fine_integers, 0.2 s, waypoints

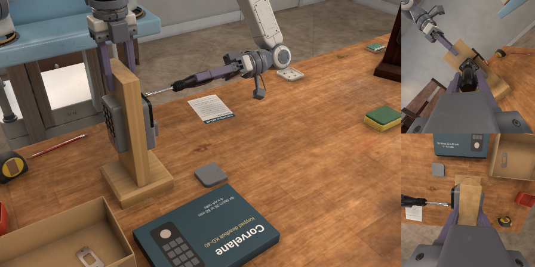R 708 10 285, 0 0 -100, 1 -100 0, 35. L 688 200 226, 0 -100 1, -77 0 -64, 33. Camera 1365 -194 649, -69 41 -60, 52 86 -1
70830,986,28460,31412,185,-15,3521,68842,19969,22571,7878,-16927,17074,3283

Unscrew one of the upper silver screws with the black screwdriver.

70813,1175,27852,31421,22,-32,2508,68813,20139,22266,6446,-18332,18384,2280
